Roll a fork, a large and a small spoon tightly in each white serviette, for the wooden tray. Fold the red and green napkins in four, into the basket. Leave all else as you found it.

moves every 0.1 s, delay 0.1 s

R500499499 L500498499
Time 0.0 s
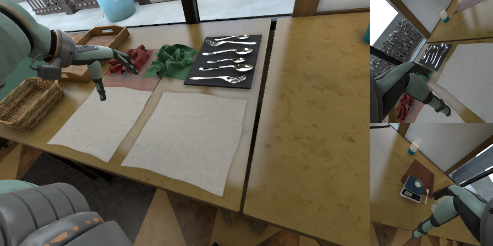C551 R617548237500600500564500577081t513490603i518589604m503590605e606520146 L451561333500600500436500423081t513510603i518411604m503411605e379546278 E542538

E510497
L499499499 E535490
L499499499 E569480
R499498499 E599471
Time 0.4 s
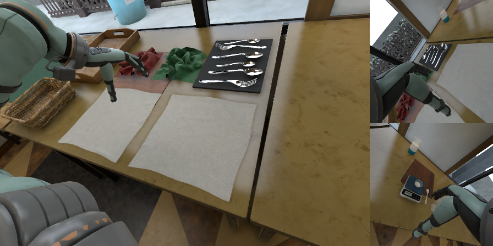C547 R617550222500600500573500568081t513490603i518589604m503590605e594522134 L464563339500600500427500432081t513510603i518411604m503411605e386547293 E550536

E615467
E613467
R499499499 E594473
E560482
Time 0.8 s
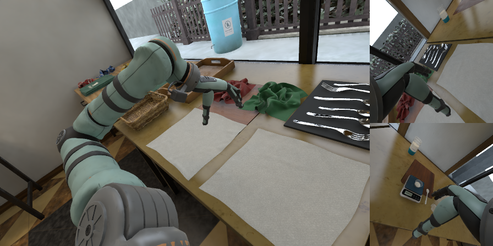C530 R599556170500600500597500525081t513490603i518589604m503590605e537528102 L519569345500600500403500475081t513510603i518411604m503411605e429554342 E577528

hold
hold
hold
hold
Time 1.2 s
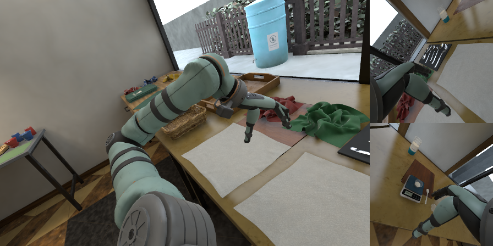C527 R591558160500600500599500514081t513490603i518589604m503590605e522530099 L532571343500600500401500486081t513510603i518411604m503411605e441555349 E583526

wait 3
B500507507
B499520521
B498534537
B497545549
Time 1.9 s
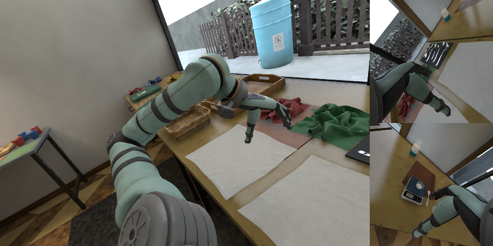C526 R591559160500600501599500514081t513490603i518589604m503590605e523530106 L532570343500600501401500486081t513510603i518411604m503411605e438556354 E583526

B496553557
B495558561
B495557561
B496552557
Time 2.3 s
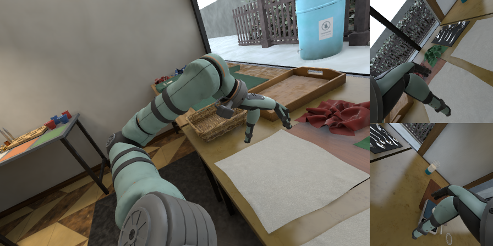C527 R591558160500600500599500514081t513490603i518589604m503590605e524530103 L531571343500600500401500485081t513510603i518411604m503411605e437555351 E583526

B497543547
B498532534
B499517519
hold
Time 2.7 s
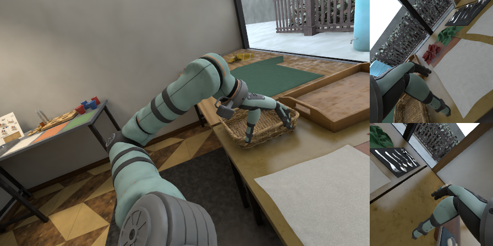C527 R591557159500600499599500514081t513490603i518589604m503590605e523530098 L531571342500600499401500485081t513510603i518411604m503411605e441555348 E583526

hold
hold
hold
hold
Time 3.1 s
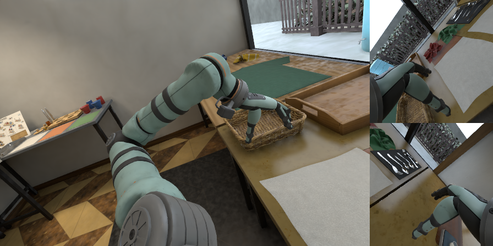C527 R591558160500600500599500514081t513490603i518589604m503590605e522530100 L532571343500600500401500486081t513510603i518411604m503411605e441555350 E583526

hold
hold
hold
hold
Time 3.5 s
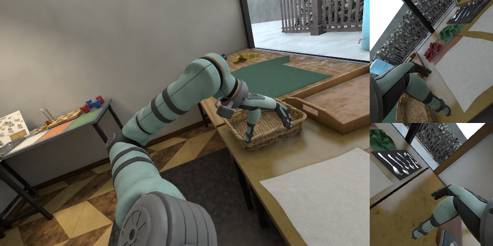C527 R591558160500600500599500514081t513490603i518589604m503590605e522530099 L532571343500600500401500486081t513510603i518411604m503411605e441555349 E583526

hold
E494501
E475503
E447506
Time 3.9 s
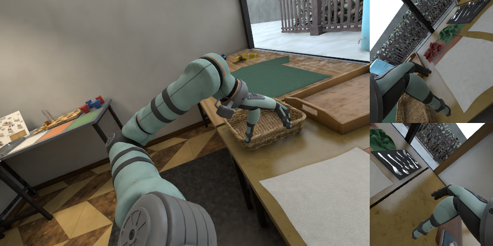C527 R592558161500600500599500516081t513490603i518589604m503590605e524530100 L530571343500600500401500484081t513510603i518411604m503411605e439555348 E582526

E415510
E387514
E364516
E350518
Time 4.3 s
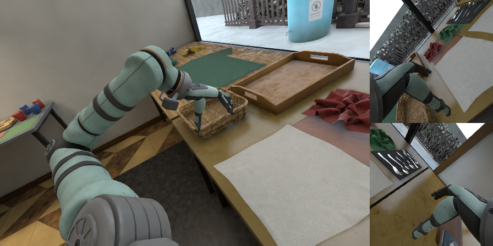C537 R612554200500600500585500552081t513490603i518589604m503590605e573526117 L485567344500600500415500447081t513510603i518411604m503411605e399551314 E561528

E344518
E349518
E362516
E383513
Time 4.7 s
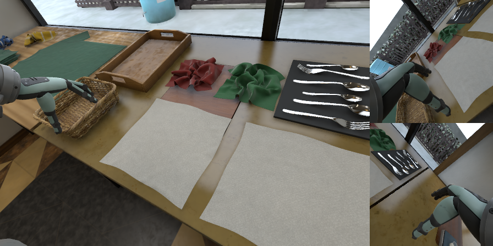C551 R608548272500600500535500594081t513490603i518589604m503590605e628520182 L419561308500600500465500406081t513510603i518411604m503411605e370545231 E522533

E412510
E446506
hold
hold
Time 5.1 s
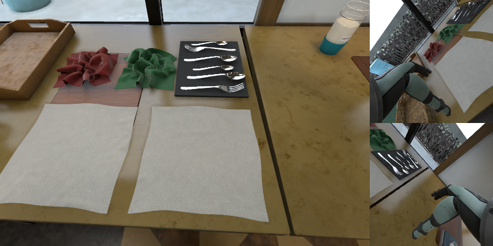C556 R586546304500600500501500600081t513490603i518589604m503590605e636518227 L397559273500600500499500400081t513510603i518411604m503411605e376543185 E501535

hold
hold
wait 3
R499499499
R496499500500499502500
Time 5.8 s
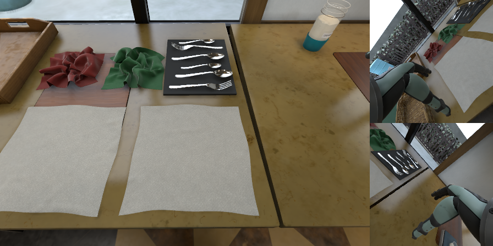C556 R585546306500600500499500600081t513490603i518589604m503590605e636518230 L396559271500600500501500400081t513510603i518411604m503411605e377543182 E500535

R492500502500497505500
R487501504500496508500
R482501505501495511500
R477500506501494514500
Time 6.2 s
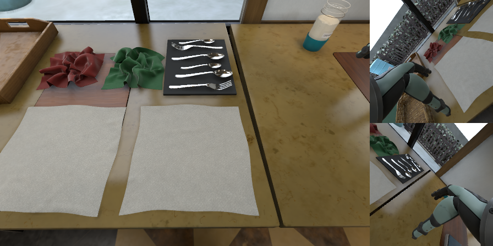C556 R580546307491600500494500600081t513490603i518589604m503590605e636519232 L396559271500600500501500400081t513510603i518411604m503411605e377543182 E500535

R472498507500494517500
R467496507500494521500
R463493508500494525500
R461488509500494529500
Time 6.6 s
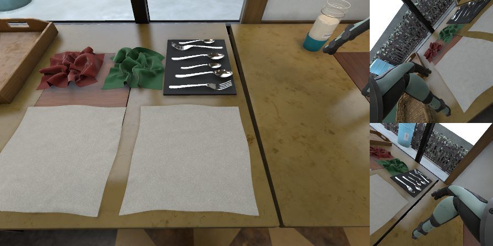C556 R565545311464593497485497599081t513490603i518589604m503590605e636522237 L396559271500600500501500400081t513510603i518411604m503411605e377543182 E500535

R461483510499496533500e499508515
R463477512498498536500e498508516
R467471515497501539500e498510517
R473467520495504542500e497512519
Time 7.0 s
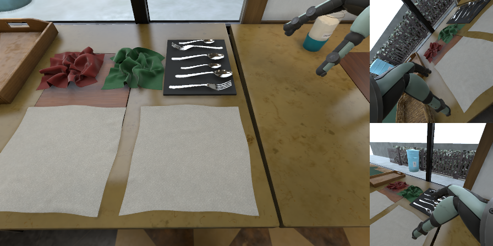C556 R547537316424565492483492598081t513490603i518589604m503590605e635525244 L396559271500600500501500400081t513510603i518411604m503411605e377543182 E500535

R482464526494508545500e496513520
R493465532492512547500e496516520
R506469539489515548500
R519478545487519547500e493517522
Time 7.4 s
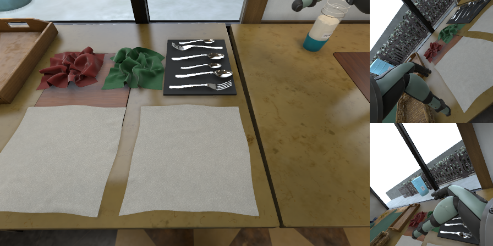C556 R540520329400502500500499600081t513490603i518589604m503590605e633532253 L396559271500600500501500400081t513510603i518411604m503411605e377543182 E500535

R530491550485523546500e492518522
R538507553482527544500
R541523550478528544500
R538539546474528548500e483523529
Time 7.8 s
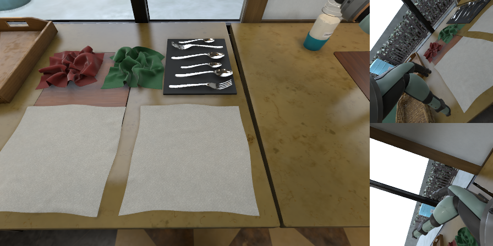C556 R554517352426446539525533591081t513490603i518589604m503590605e629539262 L396558271500600500501500400081t513510603i518411604m503411605e377543182 E500535

R528551540470526556500e475524535
R513553532471520562500e470521536
R499549525476515564500e468516533
R491542519481514565500e468510530
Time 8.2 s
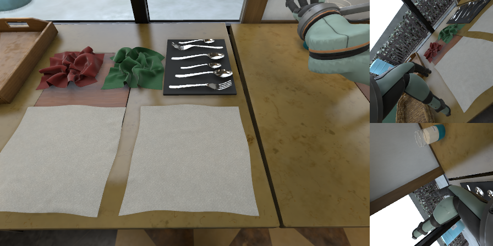C556 R566539370499440580499580560081t513490603i518589604m503590605e618548276 L396559271500600500501500400081t513510603i518411604m503411605e377543182 E500535

R487536514484514563500e470505526
R483534510486516560500e472502522
R480532506487518558500e472500519
R477529503488519555500e473499517
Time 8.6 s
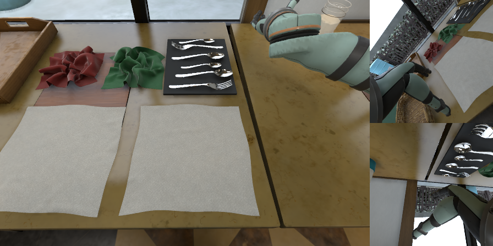C556 R561557376555489583439562549081t513490603i518589604m503590605e605549285 L396558271500600500501500400081t513510603i518411604m503411605e377543182 E500535

R474526500488521551500e474498515
R472524497488523548500e474497514
R470519495489524545500e475496512
R470515494490524541500e477496510
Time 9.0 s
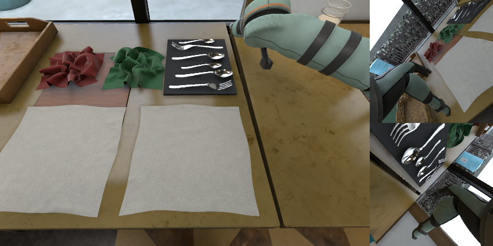C556 R550571376565550557427519565081t513490603i518589604m503590605e594548291 L396559271500600500501500400081t513510603i518411604m503411605e378543182 E500535

R471512494491524538500e478496509
R472509494491524534500e480496507
R474506493491523530500e481496506
R476503493492521527500e483496505
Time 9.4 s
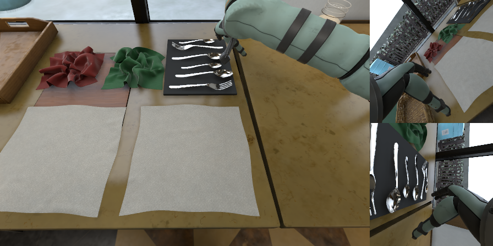C556 R536578372542587527452496588081t513490603i518589604m503590605e586546294 L396558271500600500501500400081t513510603i518411604m503411605e378543182 E500535

R478502494493520524500e484497504
R481501495494518520500e485497504
R483500495494516516500e487498503
R486498496495513514500e488498503
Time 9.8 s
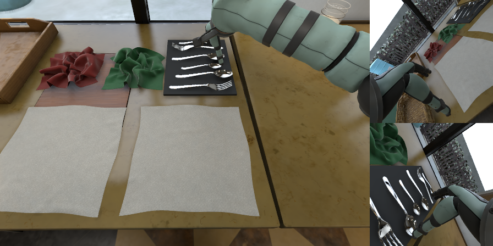C556 R526580370515599508481495598081t513490603i518589604m503590605e580544296 L396559271500600500501500400081t513510603i518411604m503411605e378543182 E500535

R489498497496511511500e491499501
R493498497497508508500e493499501
R496499497498505505500
R499498499
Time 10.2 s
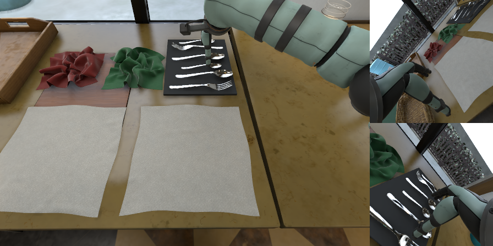C556 R520580368501600500497500600081t513490603i518589604m503590605e578543296 L396559271500600500501500400081t513510603i518411604m503411605e378543182 E500535

R500498499
hold
hold
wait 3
R502497498
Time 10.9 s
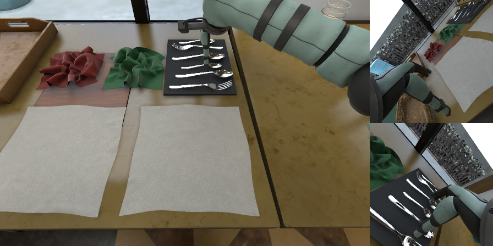C556 R520580368500600500498500600081t513490603i518589604m503590605e577543296 L396559271500600500501500400081t513510603i518411604m503411605e378543182 E500535

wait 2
R501498498
hold
Rt500501501i500499501m500498500
R501501499t500507501i500493501m500493500
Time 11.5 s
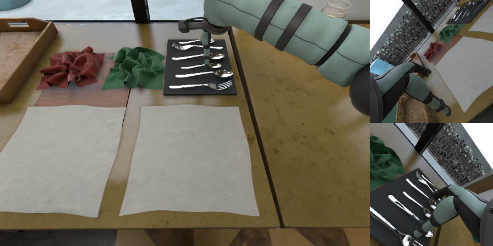C556 R520580368500600500498500600081t513490603i518589604m503589605e578543296 L396559271500600500501500400081t513510603i518411604m503411605e378543182 E500535

R501505499t500511501i500488501m500488500
R501507499t500515501i500490500m500488500
R501508499t500513500i500494499m500488500
R501508499t500512500i500493499m500488500
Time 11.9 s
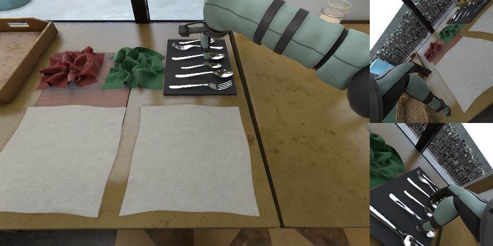C556 R520583368500600500498500600059t513505605i518576606m503576605e578545296 L396559271500600500501500400081t513510603i518411604m503411605e378543182 E500535

R501507499t500511500i500490500m500488500
R501507499t500506500i500489500m500495500
R501507499501501501500t500504500i500495500m500495500
R501507499t500499500m500499500
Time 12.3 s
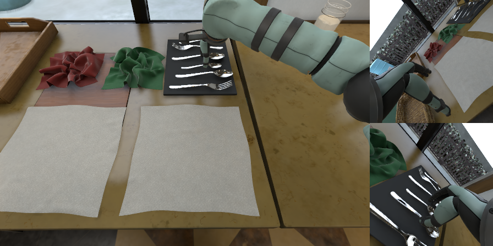C556 R520587368500600500498500600039t513514605i518565606m504566605e578547296 L396559271500600500501500400081t513510603i518411604m503411605e378543182 E500535

R501507499500500500500t500507499i500496499m500496499
R501506499t499500500i500498500m500499500
R501505499t500505499i500496499m500498499
R501504498t500499500i500500501m500500501
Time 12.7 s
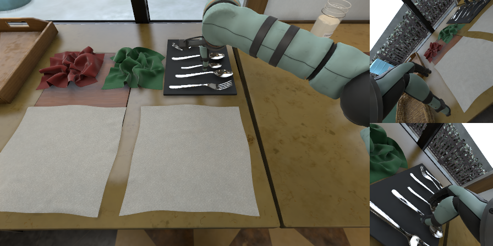C556 R520590368500600500498500600034t513516604i518563605m504563605e578549296 L396559271500600500501500400081t513510603i518411604m503411605e378543182 E500535

R501503498i500500501
R501503499i500501500
R500503499
R501503499
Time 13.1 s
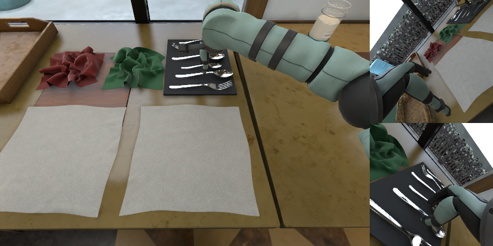C556 R520593368500600500498500600034t513516604i518562605m504563606e578550296 L396559271500600500501500400081t513510603i518411604m503411605e378543182 E500535

R501503499m500500499
R501502499
hold
hold
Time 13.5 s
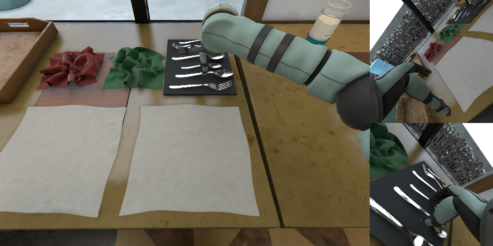C556 R520594368500600500498500600034t513516604i518563605m504563605e578551295 L396559271500600500501500400081t513510603i518411604m503411605e378543182 E500535

R501501498
R501504499
R501505499
R500505499
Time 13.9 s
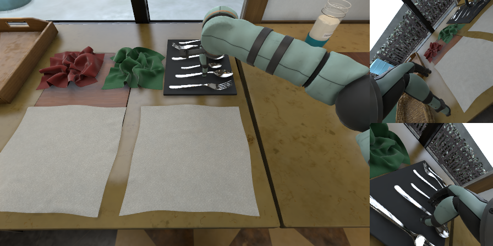C556 R520596368500600500498500600034t513516604i518563605m504563605e578552295 L396559271500600500501500400081t513510603i518411604m503411605e378543182 E500535

R500505499
R501505499
R502503499
hold
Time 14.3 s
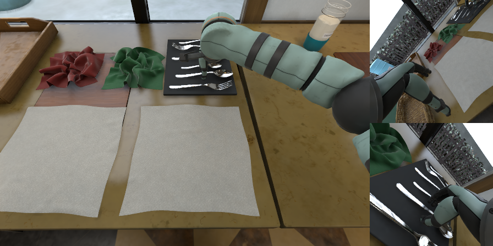C556 R520599368500600500498500600034t513516604i518563605m504563605e578554295 L396559271500600500501500400081t513510603i518411604m503411605e378543182 E500535

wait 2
Rt500505500i500496500m500496500
hold
Ri500496500m500496500
Rt500504500i500496500m500496500
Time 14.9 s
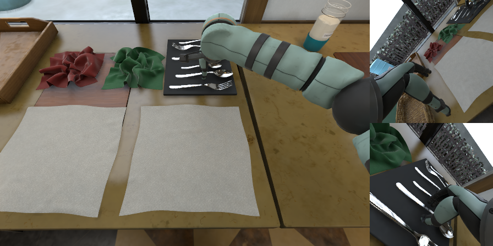C556 R520599368500600500498500600027t513520604i518559605m504560605e578554295 L396559271500600500501500400081t513510603i518411604m503411605e378543182 E500535

Rt500503500i500496500m500496500
Rt500503500i500496500m500496500
Rt500504500i500496500m500496500
Ri500496500m500496500
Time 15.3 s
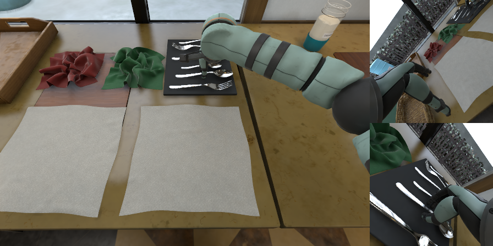C556 R520599368500600500498500600019t513523604i518555605m504555605e578554295 L396559271500600500501500400081t513510603i518411604m503411605e378543182 E500535

Rt500504500i500496500m500496500
Rt500504500i500496500m500496500
Rt500504500i500496500m500496500
Rt500504500i500495500m500496500
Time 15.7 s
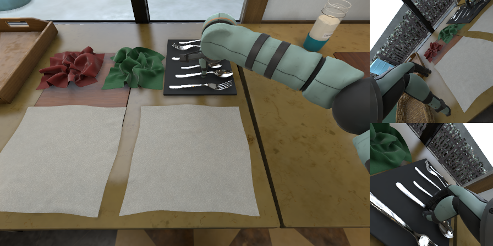C556 R520599368500600500498500600010t513528604i518550605m504550605e578554295 L396559271500600500501500400081t513510603i518411604m503411605e378543182 E500535

Rt500504500i500495500m500496500
Rt500504500i500495500m500496500
Rt500499500i500500499m500495500
Rt500504499i500496499m500499500
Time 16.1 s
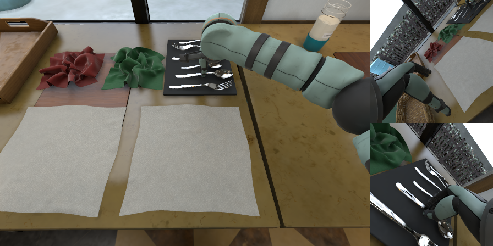C556 R520599368500600500498500600004t513530605i518547606m504546605e578554295 L396559271500600500501500400081t513510603i518411604m503411605e378543182 E500535

Rt501513495i499492496m500498498
Rt502521492i499488495m500497497
Rt502522491i499487494m500495497
Rt502520492
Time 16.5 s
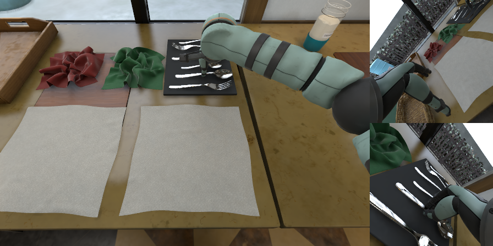C556 R520599368500600500498500600002t513531604i517546605m503546605e578554295 L396559271500600500501500400081t513510603i518411604m503411605e378543182 E500535

hold
Rm501494497
Rt502518492
R501498499t501513494i500488495
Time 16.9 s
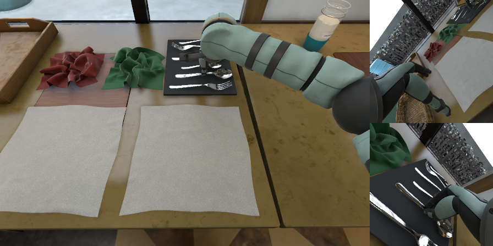C556 R520598368500600500498500600000t513536603i517544604m504545605e578553296 L396559271500600500501500400081t513510603i518411604m503411605e378543182 E500535

R501496499t501512495i500490496m500496498
R501493499
R501490498t502514494i498491496m500496498
R501489498t502514494i498490496
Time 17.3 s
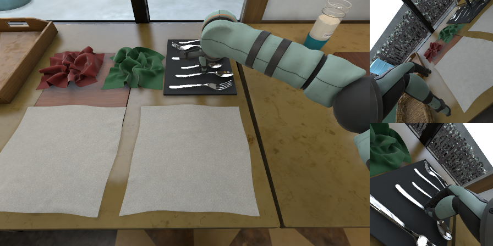C556 R520596368500600500498500600000t513537603i519542604m504545604e578552295 L396559271500600500501500400081t513510603i518411604m503411605e378543182 E500535

R500490499
R500492499i499490495
R501495499
hold
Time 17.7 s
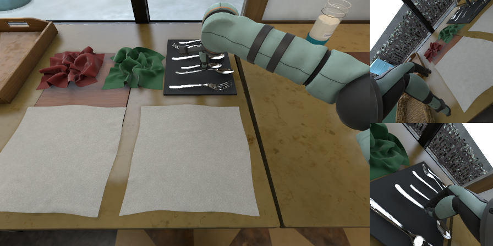C556 R520593368500600500498500600000t512537603i517542604m504545604e578551295 L396559271500600500501500400081t513510603i518411604m503411605e378543182 E500535

hold
hold
R501494496
R500490493
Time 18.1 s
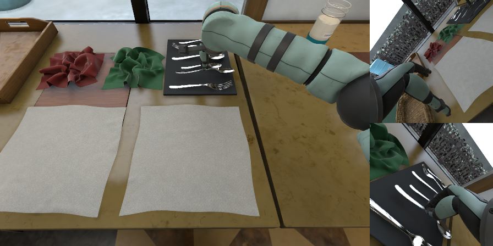C556 R520593368500600500498500600000t512537603i517542604m504545604e578551295 L396559271500600500501500400081t513510603i518411604m503411605e378543182 E500535

R500488492
R501489492
R499492488
R498495484e505496499
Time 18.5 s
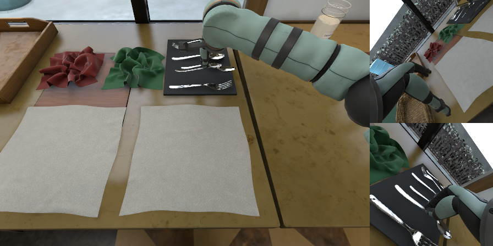C556 R520589364500600500498500600000t512537603i517542604m504545604e580549295 L396559271500600500501500400081t513510603i518411604m503411605e378543182 E500535

R498496482e506496499
R498496482e505497499
R497496482
R497496481
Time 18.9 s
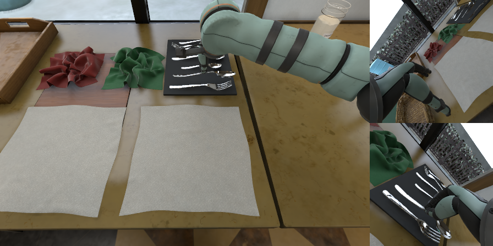C556 R518588357500600501498499600000t512537603i517542604m504545604e584547295 L396559271500600500501500400081t513510603i518411604m503411605e378543182 E500535

R497499477
R497500473
R497501472
R496501471
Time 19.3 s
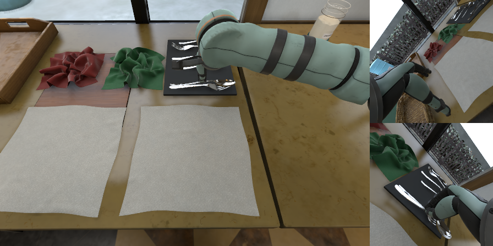C556 R517588346500600501498499600000t512537603i517542604m504545604e587547294 L396559271500600500501500400081t513510603i518411604m503411605e378543182 E500535

R496501471
R496501471
R496501471
R497501471
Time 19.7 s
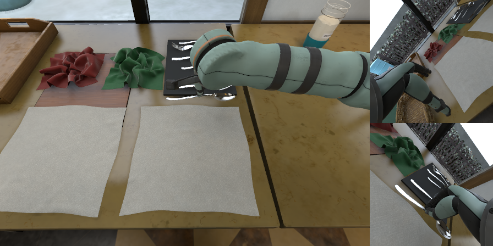C556 R515590333500600501498499600000t512537603i517542604m504545604e589546293 L396559271500600500501500400081t513510603i518411604m503411605e378543182 E500535

R497501471
R496500471
R496500471
R496501471
